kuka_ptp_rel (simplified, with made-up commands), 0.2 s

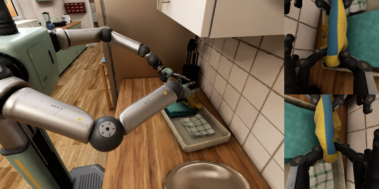R joints 63 22 -58 68 -45 -13 93, 774 1 1040, 53 60 -60, 74 2 67, 5, tips 0 -15 144, 23 86 142, 0 8 145, -23 78 145. L joints 89 36 -108 76 -19 6 123, 772 96 1036, 54 -57 -62, -75 0 -66, 5, tips 0 13 144, 23 -78 145, 0 -9 145, -23 -78 145. Torso joints 822. Base. Camera 441 -658 1524, 12 83 -55, 98 -17 -4

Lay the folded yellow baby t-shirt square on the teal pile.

R: PTP_REL {A1 -1.11, A2 0.76, A3 -0.07, A4 2.03, A5 1.01, A6 -1.31, A7 0.23}
R: GRIP(0.0)
L: PTP_REL {A1 -0.46, A2 0.73, A3 0.03, A4 1.54, A5 0.46, A6 -1.49, A7 -0.28}
L: GRIP(0.0)
